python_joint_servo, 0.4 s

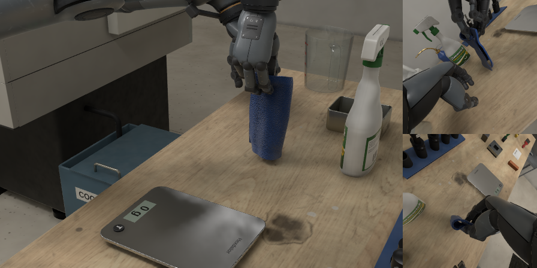R joints 103 50 -101 55 -68 95 -25, 658 -178 166, 31 33 -89, -60 -66 -46, 2, tips 17 39 122, 24 58 124, 6 57 123, -14 43 57. L joints 71 31 -53 79 74 -67 1, 670 -33 106, -3 2 -100, -57 82 3, 30, tips 17 -23 124, 26 -70 125, 6 -70 125, -15 -70 121. Torso joints 621. Camera 323 -1056 536, 21 87 -45, 97 -24 -1
right.servo_j([1.798, 0.867, -1.755, 0.968, -1.183, 1.665, -0.444])
right.gripper.move(0.002)
right.move_thumb(0.017, 0.039, 0.122)
right.move_index(0.024, 0.058, 0.124)
right.move_middle(0.006, 0.057, 0.123)
right.move_ring(-0.014, 0.043, 0.057)
left.servo_j([1.246, 0.545, -0.923, 1.374, 1.296, -1.166, 0.016])
left.gripper.move(0.030)
left.move_thumb(0.017, -0.023, 0.124)
left.move_index(0.026, -0.070, 0.125)
left.move_middle(0.006, -0.070, 0.125)
left.move_ring(-0.015, -0.070, 0.121)
torso.move(0.621)

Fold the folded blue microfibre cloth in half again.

right.servo_j([1.761, 0.935, -1.770, 1.079, -1.210, 1.626, -0.418])
right.gripper.move(0.000)
right.move_thumb(0.018, 0.050, 0.118)
right.move_index(0.024, 0.052, 0.122)
right.move_middle(0.006, 0.053, 0.121)
right.move_ring(-0.013, 0.043, 0.057)
left.move_thumb(0.017, -0.024, 0.123)
left.move_ring(-0.014, -0.070, 0.121)
